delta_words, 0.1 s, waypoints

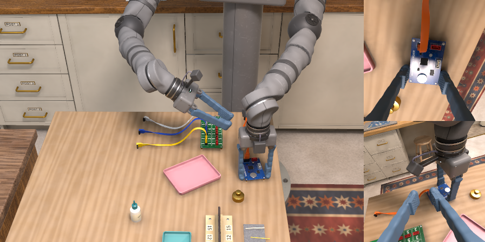R 101 949 1179, 83 53 -18, -22 0 -98, 22. L 180 1075 1089, 0 100 0, 100 0 5, 59. Camera 1091, -2 63 78, 100 3 0

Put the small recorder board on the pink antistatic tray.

R right 0 tipaway 0 L down 1 tipaway 0 open 7
